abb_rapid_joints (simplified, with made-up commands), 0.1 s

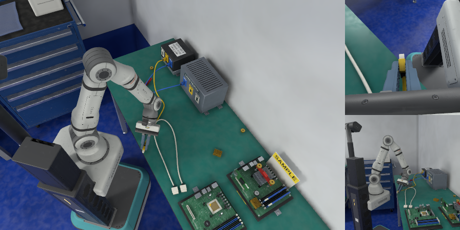R joints 49 18 139 -38 63 -26, 119 -258 34, -72 0 -69, -8 99 8, 10. Torso joints 424. Base. Camera -368 -507 1142, 53 12 -84, 25 -97 2
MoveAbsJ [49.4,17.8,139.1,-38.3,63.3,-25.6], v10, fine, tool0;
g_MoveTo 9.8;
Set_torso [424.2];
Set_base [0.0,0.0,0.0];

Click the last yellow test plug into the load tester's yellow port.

MoveAbsJ [44.2,8.5,142.9,-45.6,60.9,-27.0], v400, fine, tool0;
g_MoveTo 0.0;
